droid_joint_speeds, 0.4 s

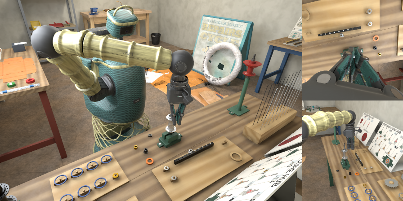R joints 151 32 42 98 -44 -81 79, 701 -188 168, 1 0 -100, -63 -78 -1, 5. Torso joints 274. Base. Camera 1081 -671 622, -63 57 -52, 67 74 0

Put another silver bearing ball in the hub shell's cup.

[-0.01, 0.06, 0.08, 0.12, -0.06, 0.00, -0.18, 0.98, 0.002, 0.000, 0.000, 0.000]
